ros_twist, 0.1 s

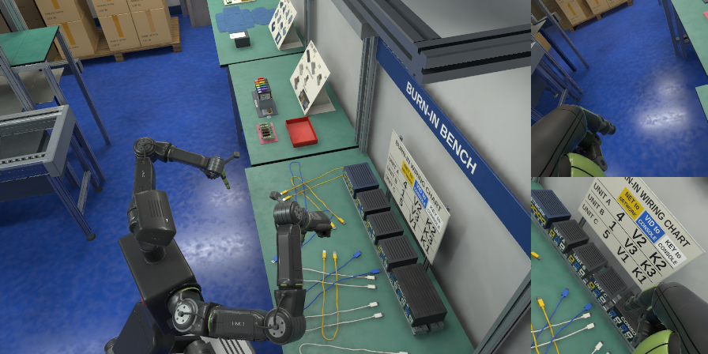R 485 -230 427, 0 0 -100, 100 0 0, 72, tips 15 -12 123, 15 105 124, 6 44 74, -10 40 66, -21 39 60. L 427 401 202, 17 1 -98, 0 -100 -1, 72, tips 15 12 123, 15 -106 124, 6 -43 75, -10 -40 66, -21 -39 59. Base. Camera 8 -876 1498, 32 64 -70, 85 -52 -8

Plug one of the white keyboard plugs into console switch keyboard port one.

right_twist: {linear: {x: 0.006, y: 0.003, z: -0.002}, angular: {x: 0.00, y: 0.00, z: 0.00}}
right_gripper: {position: 0.072}
right_thumb: {thumb_x: 0.000, thumb_y: 0.000, thumb_z: 0.000}
right_index: {index_x: 0.000, index_y: 0.000, index_z: 0.000}
right_middle: {middle_x: 0.000, middle_y: 0.000, middle_z: 0.000}
right_ring: {ring_x: 0.000, ring_y: 0.000, ring_z: 0.000}
right_little: {little_x: 0.000, little_y: 0.000, little_z: 0.000}
left_twist: {linear: {x: 0.005, y: 0.003, z: -0.003}, angular: {x: 0.00, y: 0.00, z: 0.00}}
left_gripper: {position: 0.072}
left_thumb: {thumb_x: 0.000, thumb_y: 0.000, thumb_z: 0.000}
left_index: {index_x: 0.000, index_y: 0.000, index_z: 0.000}
left_middle: {middle_x: 0.000, middle_y: 0.000, middle_z: 0.000}
left_ring: {ring_x: 0.000, ring_y: 0.000, ring_z: 0.000}
left_little: {little_x: 0.000, little_y: 0.000, little_z: 0.000}
cmd_vel: {linear: {x: 0.250, y: 0.014}, angular: {z: 0.05}}
